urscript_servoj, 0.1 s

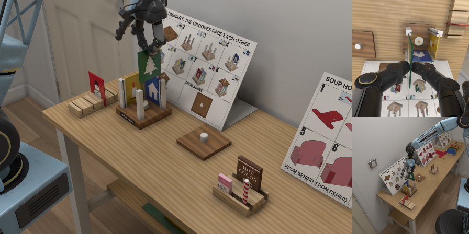R joints 21 23 29 107 -10 52 -64, 670 38 264, 1 5 -100, 24 97 6, 0, tips 0 -13 176, 30 113 165, 0 11 178, -30 113 165. Torso joints 515. Camera -317 -746 875, 68 47 -57, 57 -82 -1
servoj([0.3715, 0.3960, 0.5072, 1.8702, -0.1739, 0.9082, -1.1227])
rq_move(255)
set_thumb([0.000, -0.013, 0.176])
set_index([0.030, 0.113, 0.165])
set_middle([0.000, 0.011, 0.178])
set_ring([-0.030, 0.113, 0.165])
set_torso([0.515])

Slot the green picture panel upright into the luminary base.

servoj([0.3726, 0.4096, 0.5061, 1.8853, -0.1764, 0.8775, -1.1288])
set_thumb([0.000, -0.012, 0.175])
set_middle([0.000, 0.008, 0.177])
